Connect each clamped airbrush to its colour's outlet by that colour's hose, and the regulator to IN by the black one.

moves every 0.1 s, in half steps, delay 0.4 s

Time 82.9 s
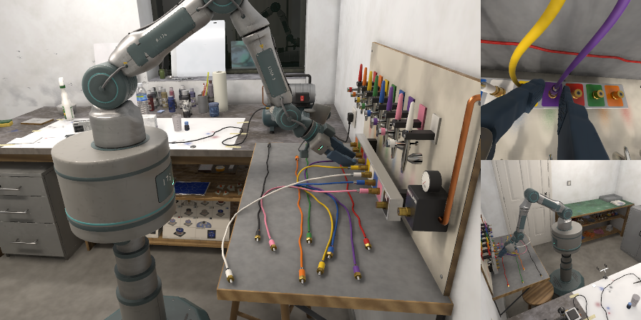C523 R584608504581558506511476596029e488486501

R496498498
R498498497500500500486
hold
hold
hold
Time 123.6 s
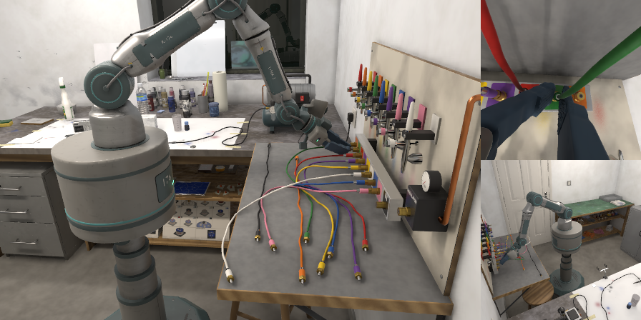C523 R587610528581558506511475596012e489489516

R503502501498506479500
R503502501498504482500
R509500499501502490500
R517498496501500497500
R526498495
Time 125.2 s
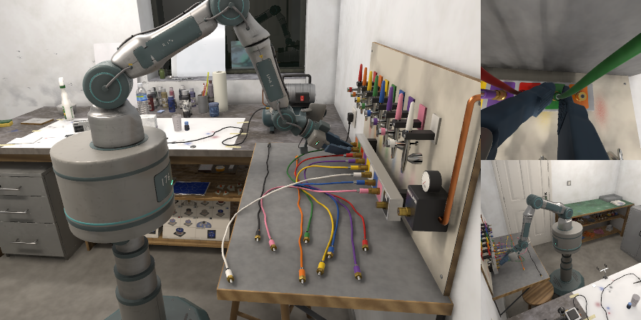C523 R589610528588548502511476596012e491494518

hold
hold
R494494499500500500500
hold
hold
hold
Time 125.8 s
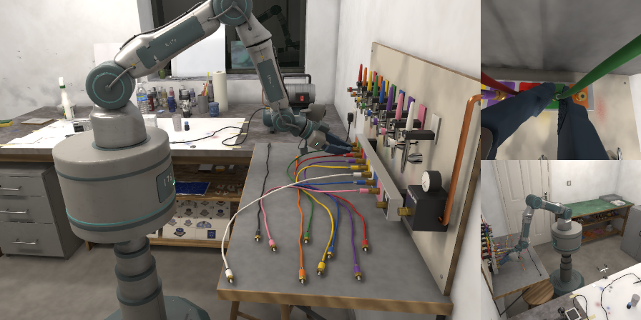C523 R589610528588547502511475596012e491493518

R497496499
hold
hold
hold
R499498498
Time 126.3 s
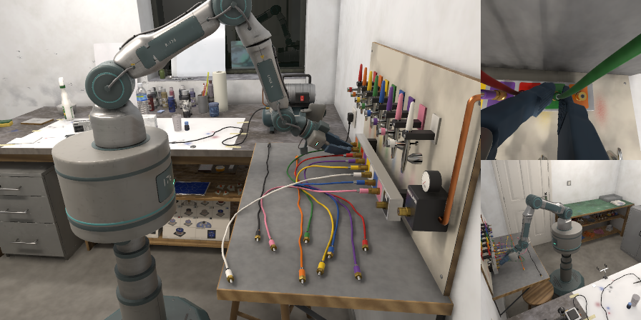C523 R589610528588547502511475596012e491493518

hold
hold
hold
R499498498500500500510
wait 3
R496494498
R478478503
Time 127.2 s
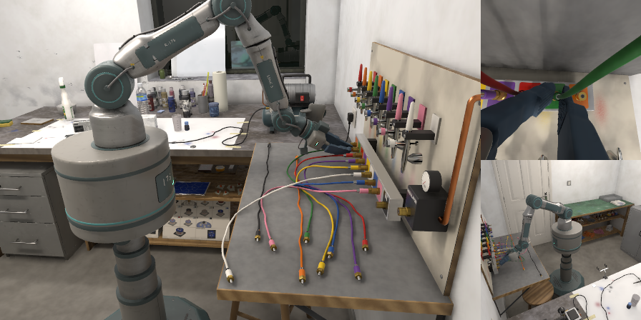C523 R589610528588547502511476596016e491494518

R458456509
R446436516500492500500
R447428521499484503500
R450438526498468504500
R450456533498452504500
R455482537496444505500
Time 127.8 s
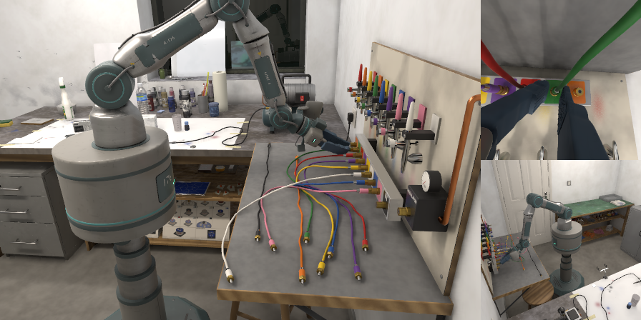C523 R585607529588547502511476596022e489489519

R458498537496440505500
R460506538496440505500
R459506536496440505500
R460506538495442503500
R459510536495442503500
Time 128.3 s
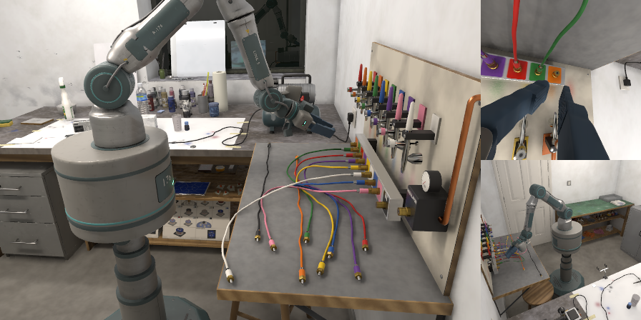C523 R572594536582550528481478596022e479475513

R457514536493440504500
R454520532492440503500
R450532530494442502500
R448546530494442502500
R452558525494448502500
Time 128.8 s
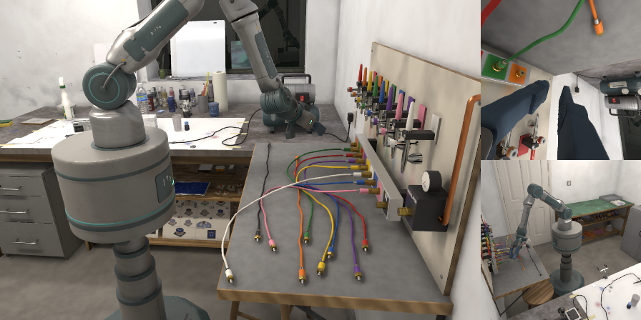C523 R562596547557554562437480575022e481477505

R460564519496458501500
R475562509497474499500
R488552503497488499500
R496530501500496500500
R497510499500498500500
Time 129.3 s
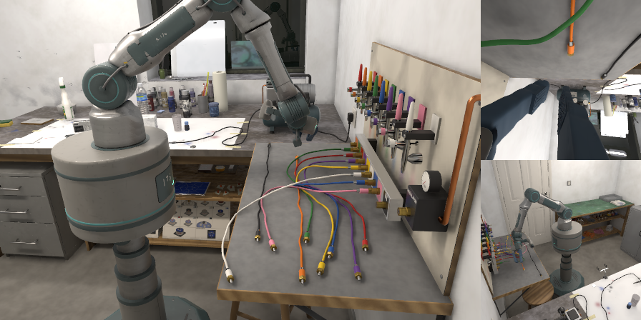C523 R550606555519559578408483535022e488486503

hold
hold
R492488484499498498506
R484480468496494498500
R476488449494488494500
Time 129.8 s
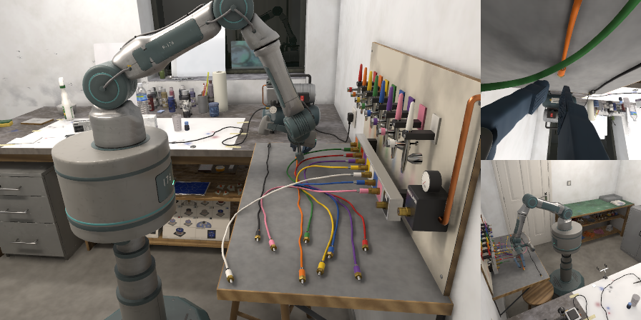C523 R547618556509560580404483523022e494496503

R473506444494486494500
R481526460495490496500
R492532484
R497522499
hold
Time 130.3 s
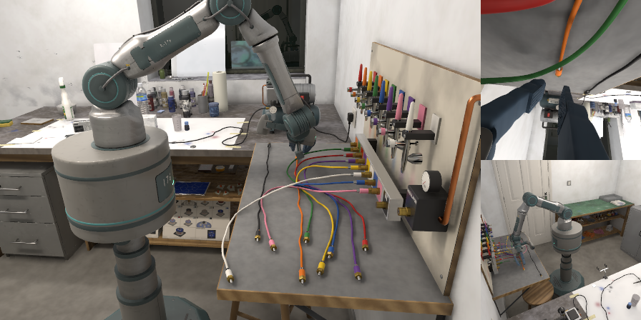C523 R544615550507562578403486519028e492493500

R497498499
hold
R498498501
R501504516
R503512529
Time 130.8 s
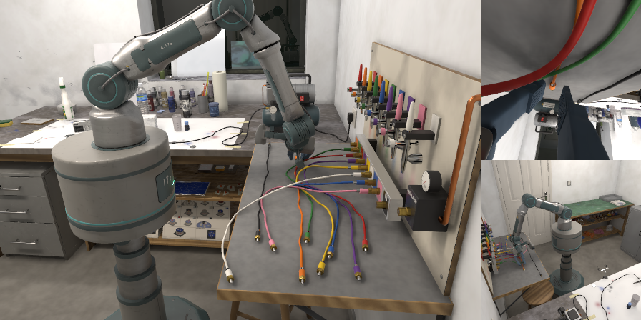C523 R542621545504563577402488515028e494496497

R500520526
R500520512501500502488
R504514499501500509500
R509504496504500517475
R517504496504500524500
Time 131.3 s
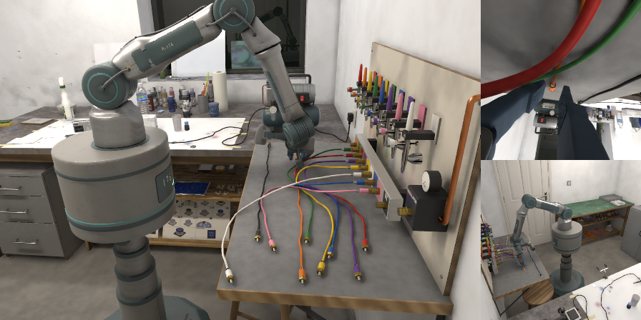C523 R543623549504564577402488515028e495497499

R519504497504502524500
R515504497501502516500
hold
hold
hold
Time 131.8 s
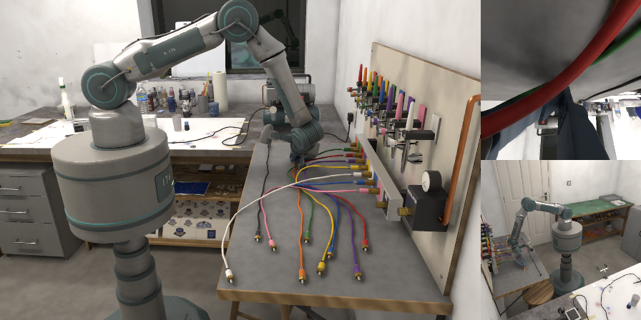C523 R544625549494561579405474514000e498504499

R501498483
R497494463
R491494446
R488494438
R486494439
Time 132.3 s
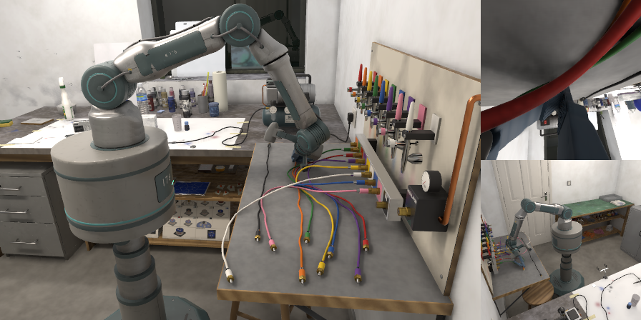C523 R545625549491560579406468514000e499506499

R489496443
R490498449
R491498458500500500524
R492498474
R496498491
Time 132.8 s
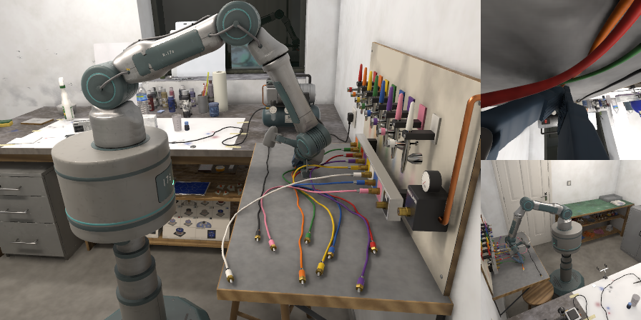C523 R544625536492561579406469515000e497505491

hold
hold
hold
hold
hold
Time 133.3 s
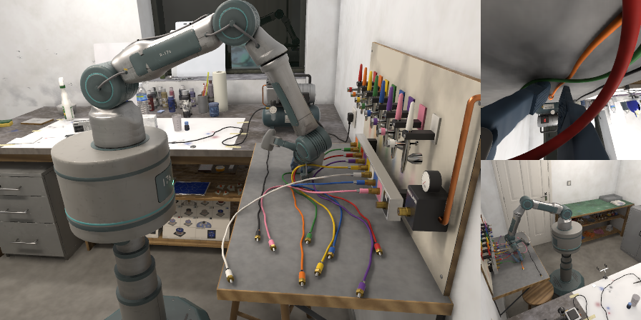C523 R542624528492561579406470514023e496504485

R501504502
R501492502
R501480502
R498470501
R496468501
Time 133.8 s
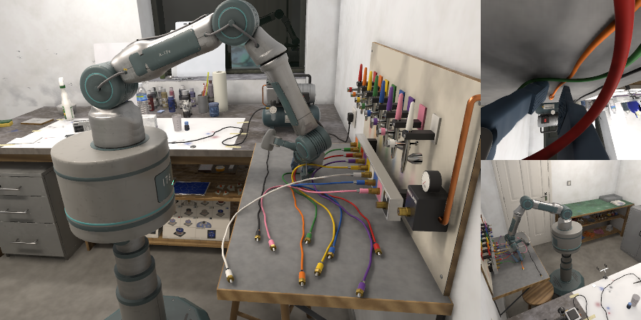C523 R542624528493561579406470514022e496504485

R497478499
R497492499
hold
hold
R502492521501506497496
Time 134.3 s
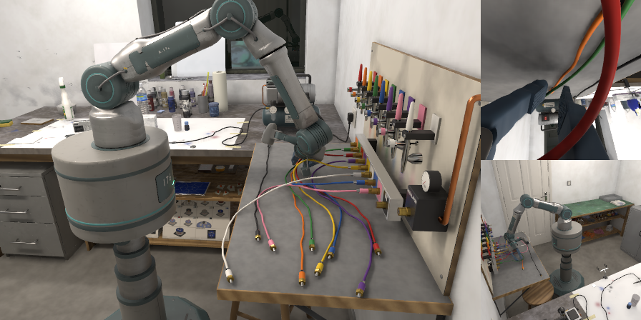C523 R543619528493561579406469515024e495500486

R508486545500512493500
R514478572500518488500
R518476589500522486500
R519480591500524486500
R514488579498522487500
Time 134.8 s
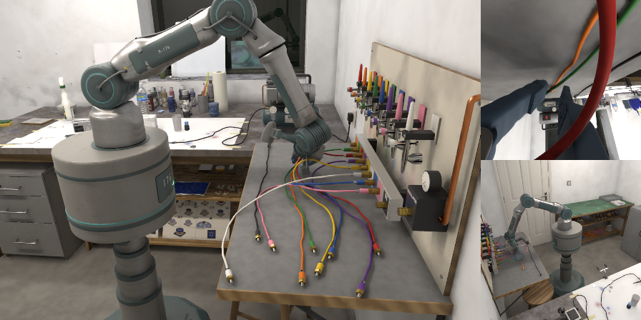C523 R543618531495561579406470517024e494499486

R509506549499516491500
R504520521500510493500
R502518503
hold
R496498501
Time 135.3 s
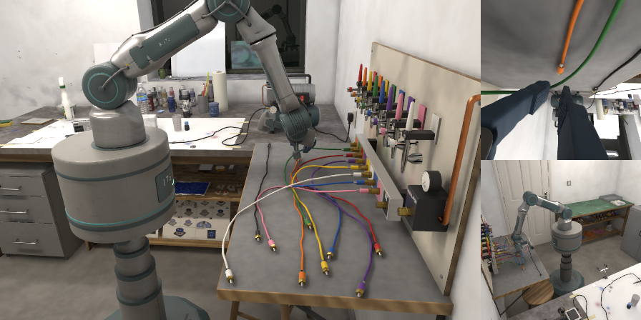C523 R548614551517561578408481535020e491491500

hold
R497498499
hold
R496504498
R492518498500502500500
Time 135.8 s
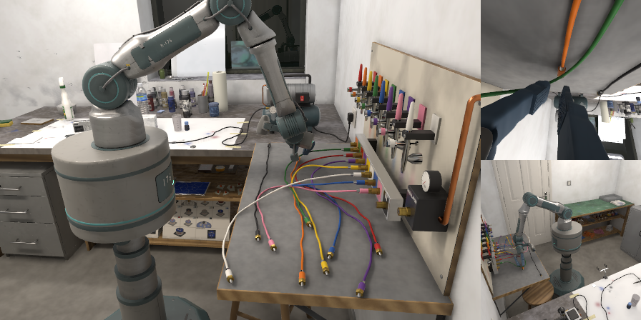C523 R548617553521560577409483537020e492493502

R490526499
R493526500
R499518498
R508508495
R511506495
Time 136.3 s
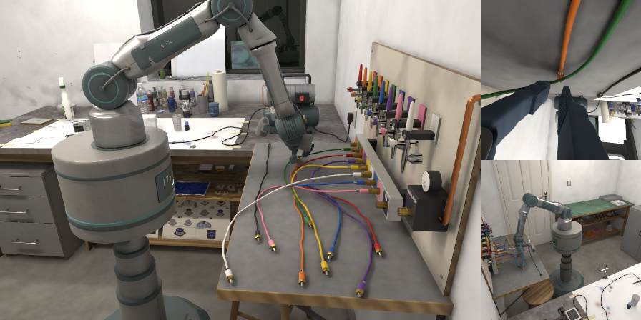C523 R548619553521560577409483538020e493494502

R511508495
R507512496
R505520497
R505522497501502504489
R505522497503502512500
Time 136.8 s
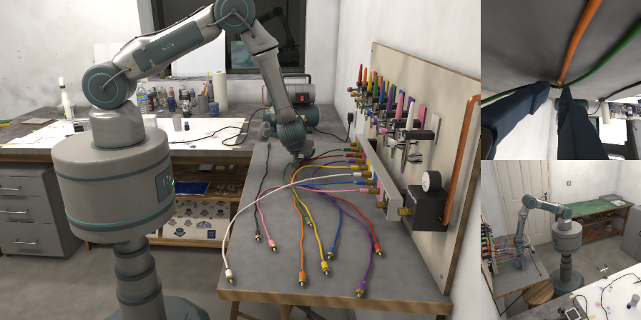C523 R549623552521560577409483538020e495498501

R502518499503500512500
R503512501502500506500
hold
hold
R500482500498506501496
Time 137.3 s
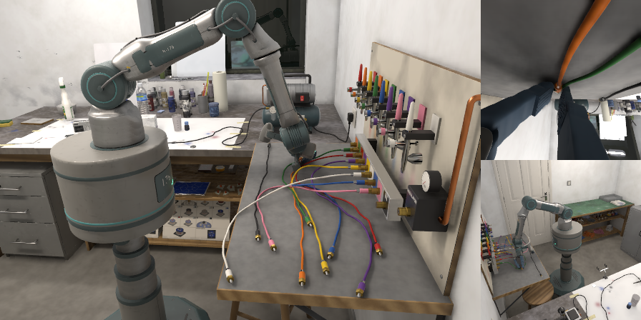C523 R550625551518559579410477537013e496501500

R500450500498514501500
R501424497498532501500
R501422497499538498503
R498454497499524498500
R499486498500508500500
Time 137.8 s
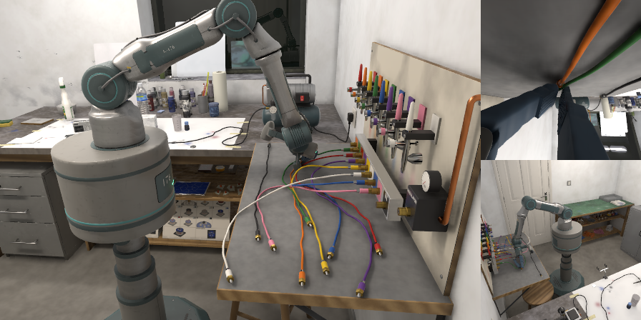C523 R550622551519558579411475539006e496501500

hold
hold
hold
R485498484493516493492
R474502464487532487500
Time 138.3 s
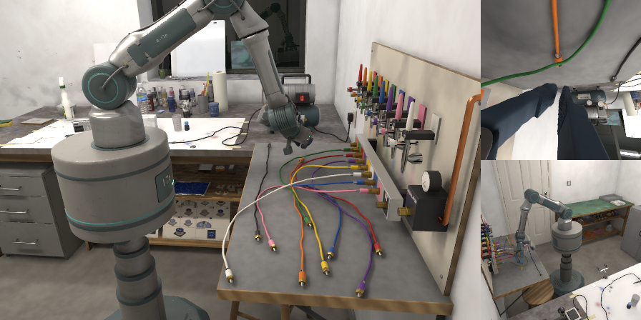C523 R551611551534559573421476556008e489486502

R461510452480542484500
R460522447477544487500
R464530452479540490500
R472530461483532492500
R485518477488520496500
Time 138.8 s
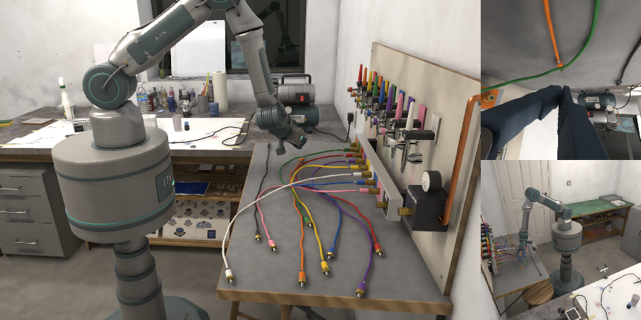C523 R548612546547561564429484568000e486483503

R493506490
hold
hold
R497508499
R497520499
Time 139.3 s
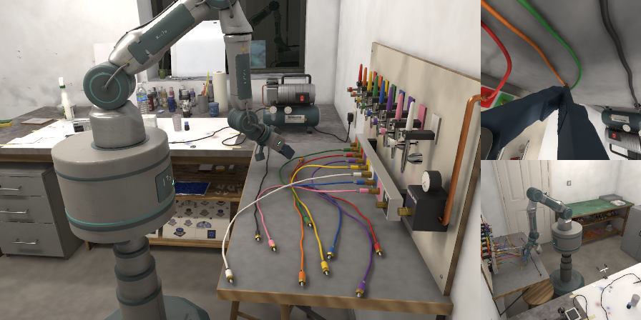C523 R541618537566564539450500586000e485482510

R499528498
R497526499
R487520494
R475514490
R461506480
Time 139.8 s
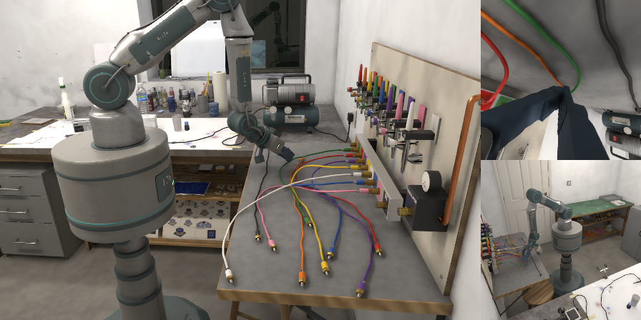C523 R541621537566565538450500586000e486484510

R452500474
R446500466
R449500459
R456500452
R463498450
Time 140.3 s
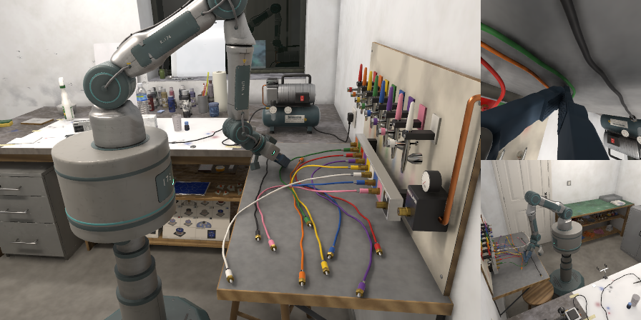C523 R536625534567564538450500586000e490489509

R473486458
R482472473
R490462488
R496464498500500500500
R500476500
